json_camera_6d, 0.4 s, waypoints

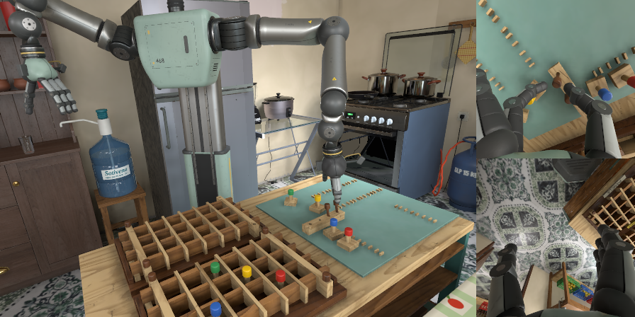R -581 -152 885, 6 95 32, 97 2 -24, 126, tips 0 -75 145, 23 74 147, 0 74 147, -23 74 147. L 328 122 967, 20 91 36, -14 39 -91, 26, tips 0 23 145, 23 -103 129, 0 -21 147, -23 -102 130. Base. Camera 542, -6 -95 -32
{"right": {"position": [-0.581, -0.152, 0.885], "rotation": [0.233, -0.325, 0.917, 0.970, 0.017, -0.241], "gripper": 0.126, "thumb": [0.000, -0.075, 0.145], "index": [0.023, 0.074, 0.147], "middle": [0.000, 0.074, 0.147], "ring": [-0.023, 0.074, 0.147]}, "left": {"position": [0.328, 0.122, 0.967], "rotation": [0.971, -0.126, -0.204, -0.140, 0.394, -0.909], "gripper": 0.026, "thumb": [0.000, 0.023, 0.145], "index": [0.023, -0.103, 0.129], "middle": [0.000, -0.021, 0.147], "ring": [-0.023, -0.102, 0.130]}, "base": [0.000, 0.000, 0.000]}

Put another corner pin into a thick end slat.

{"right": {"position": [-0.582, -0.152, 0.885], "rotation": [0.233, -0.326, 0.916, 0.970, 0.015, -0.241], "gripper": 0.126, "thumb": [0.000, -0.075, 0.145], "index": [0.023, 0.074, 0.147], "middle": [0.000, 0.074, 0.147], "ring": [-0.023, 0.074, 0.147]}, "left": {"position": [0.329, 0.138, 0.972], "rotation": [0.971, -0.127, -0.203, -0.138, 0.395, -0.908], "gripper": 0.026, "thumb": [0.000, 0.022, 0.145], "index": [0.023, -0.103, 0.129], "middle": [0.000, -0.021, 0.147], "ring": [-0.023, -0.103, 0.129]}, "base": [0.000, 0.000, 0.000]}
